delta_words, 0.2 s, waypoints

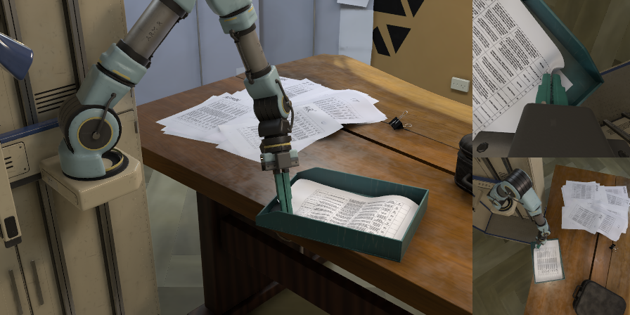R 90 747 1222, 11 90 -43, -97 0 -24, 2. Camera 1520, -2 44 90, 100 4 0

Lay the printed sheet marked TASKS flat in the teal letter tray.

R left 3 down 4 near 1 open 3
